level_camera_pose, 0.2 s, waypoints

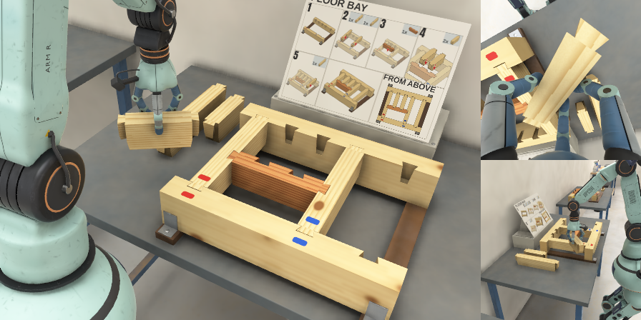R -167 612 907, -2 100 -3, -15 2 99, 42, tips 0 -40 147, 16 16 143, -17 16 143. Base. Camera 823, 2 62 78, 100 -3 0
R458653477498600497485502599042t500500500i500500500m500500500 B500500500

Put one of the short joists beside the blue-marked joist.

R474653477499600496466503594027t500521494i492488495m508488495
